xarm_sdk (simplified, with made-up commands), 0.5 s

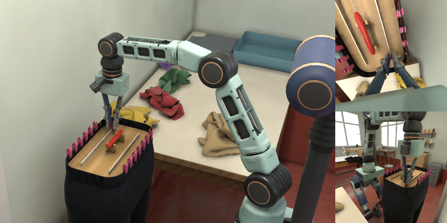R 579 -97 1011, 0 0 -100, 100 4 0, 11. Base. Camera -48 1117 1868, 29 -81 -51, -93 -37 6
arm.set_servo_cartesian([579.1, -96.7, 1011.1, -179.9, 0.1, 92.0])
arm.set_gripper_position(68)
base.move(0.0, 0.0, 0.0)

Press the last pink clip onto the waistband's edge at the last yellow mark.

arm.set_servo_cartesian([616.2, -96.1, 1041.0, -180.0, 0.1, 92.0])
arm.set_gripper_position(0)
base.move(-0.2, 0.0, 0.0)
